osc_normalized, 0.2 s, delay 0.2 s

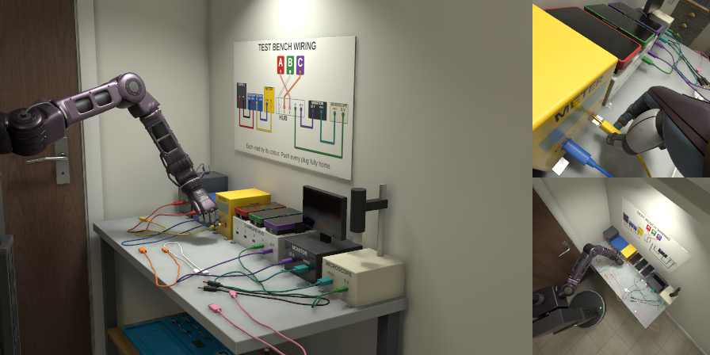R 207 -645 46, 24 -23 -94, -91 -38 -14, 1, tips 14 29 105, 14 48 106, 5 37 52, -9 36 47, -18 35 43. Base. Camera -1514 -351 523, 95 -25 -19, -26 -97 0

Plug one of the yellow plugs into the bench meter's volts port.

[0.008, -0.020, 0.001, 0.000, 0.000, 0.000, 1.00, 0.000, 0.000, 0.000, 0.000, 0.000, 0.000, 0.000, 0.000, 0.000, 0.000, 0.000, 0.000, 0.000, 0.000, 0.000, 0.000, 0.000, 0.000]
